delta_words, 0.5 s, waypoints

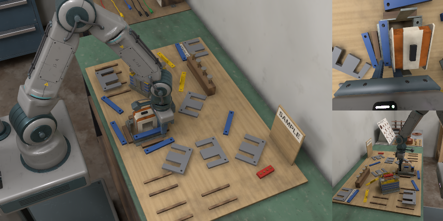R -20 1088 866, 0 100 0, -38 0 93, 23. Base. Camera 1138, 0 76 66, 100 1 0

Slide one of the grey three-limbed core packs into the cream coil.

R right 4 up 66 near 7 cw 2 B500500500
